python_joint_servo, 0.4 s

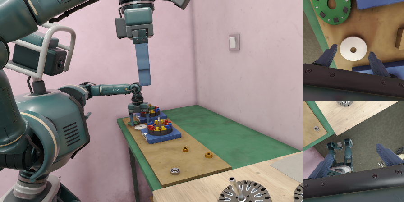R joints -15 144 42 77 -40 111 -155, 385 -298 410, 0 0 -100, 0 -100 0, 110. L joints 88 98 -88 111 -90 90 95, 325 490 44, 0 0 -100, 99 -14 0, 79. Torso joints 326. Base. Camera 389 -768 465, 1 97 -23, 99 -3 -10
right.servo_j([-0.260, 2.507, 0.730, 1.346, -0.695, 1.938, -2.708])
right.gripper.move(0.110)
left.servo_j([1.528, 1.706, -1.529, 1.937, -1.566, 1.565, 1.656])
left.gripper.move(0.079)
torso.move(0.326)
base.move(0.000, 0.000, 0.000)

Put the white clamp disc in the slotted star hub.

left.servo_j([1.513, 1.706, -1.542, 1.936, -1.574, 1.539, 1.657])
left.gripper.move(0.080)
